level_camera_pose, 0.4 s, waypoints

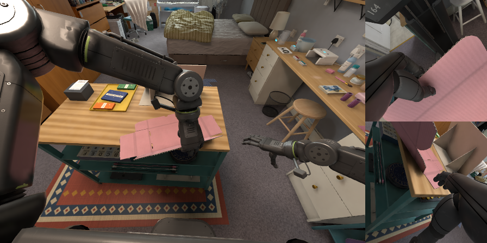R 310 507 253, -8 99 7, -70 -11 70, 81, tips 13 -31 89, 18 110 90, 3 111 90, -10 111 88, -26 105 69. L 5 375 217, -7 97 23, -24 -24 94, 0, tips 13 -33 105, 19 -44 106, 4 -44 104, -11 -44 103, -23 -47 91. Base. Camera 1401, 0 76 65, 100 0 0
R577627313492599507430489570081t500500500i500500500m500500500r500500500l500500500 L501594304493597523476476594000t500500500i500500500m500500500r500500500l500500500 B500500500

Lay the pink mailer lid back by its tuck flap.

Rt501499500m500499500 L525594303485598515431479569000t502475488i497513494m500504498r501505498l500501500
